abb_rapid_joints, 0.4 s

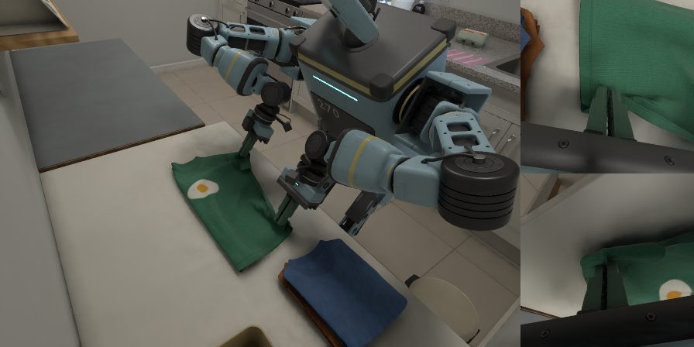R joints 130 28 -110 141 -116 90 -50, 380 -124 42, 42 -11 -90, 26 97 0, 3. L joints 133 41 -116 137 -127 75 -77, 447 156 39, 49 -1 -87, -1 -100 0, 4. Torso joints 365. Base. Camera 816 536 626, -47 -60 -65, -82 57 6
T_ROB_R: MoveAbsJ [129.7,28.2,-109.6,140.9,-116.4,90.2,-50.4], vmax, fine, tool0;
T_ROB_R: g_MoveTo 3.1;
T_ROB_L: MoveAbsJ [132.9,40.7,-116.1,136.5,-126.7,75.2,-76.9], vmax, fine, tool0;
T_ROB_L: g_MoveTo 4.1;
Set_torso [365.2];
Set_base [0.0,0.0,0.0];

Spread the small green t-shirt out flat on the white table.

T_ROB_R: MoveAbsJ [128.3,29.0,-109.0,140.6,-113.7,88.4,-51.1], vmax, fine, tool0;
T_ROB_R: g_MoveTo 18.1;
T_ROB_L: MoveAbsJ [133.1,40.8,-116.6,136.3,-122.5,73.8,-78.1], vmax, fine, tool0;
T_ROB_L: g_MoveTo 19.1;
Set_torso [368.6];
Set_base [0.2,0.0,0.0];
